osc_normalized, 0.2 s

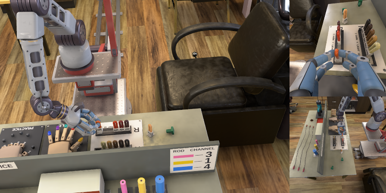R 712 108 57, -10 70 -71, 99 7 -8, 3, tips 18 -11 146, 18 7 143, -18 21 147, -18 -21 146. Camera 1620 322 1077, -72 1 -69, 6 100 -5

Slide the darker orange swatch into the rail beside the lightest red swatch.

[-0.001, 0.001, -0.004, 0.004, -0.008, -0.002, 1.00, 0.000, 0.000, 0.000, 0.000, 0.000, 0.000, 0.000, 0.000, 0.000, 0.000, 0.000, 0.000]
